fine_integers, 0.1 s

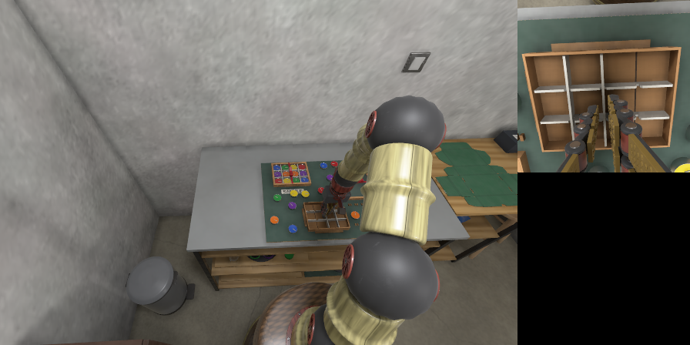R 446 -280 48, 8 -2 -100, 27 96 0, 12. Base. Camera 49 164 943, 60 -20 -77, -31 -95 0
44641,-28016,4844,4157,30347,-113,1202,0,0,0

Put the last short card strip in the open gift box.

44569,-28283,5358,4159,30343,-111,1200,3,9,0
